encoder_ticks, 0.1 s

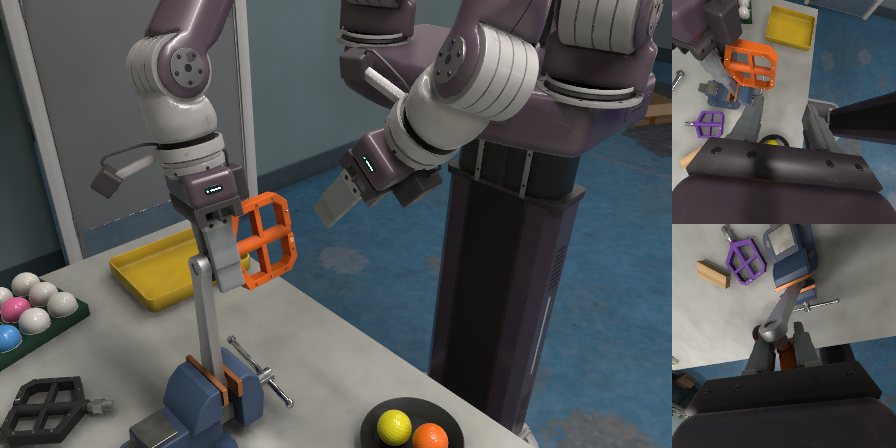R joints -19 55 7 74 -159 -42 16, 531 26 235, -2 24 -97, -23 -95 -23, 28. L joints 9 24 24 106 56 50 34, 413 104 314, 0 -64 -77, -100 0 0, 55. Torso joints 847. Base. Camera 816 496 614, -60 -62 -51, -72 69 1
1835,2678,2124,2893,237,1569,2235,28,2156,2322,2325,3253,2686,2615,2435,55,847,0,0,2048

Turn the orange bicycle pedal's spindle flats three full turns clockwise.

1835,2675,2125,2897,238,1574,2245,18,2156,2321,2325,3254,2686,2615,2435,55,847,0,0,2048
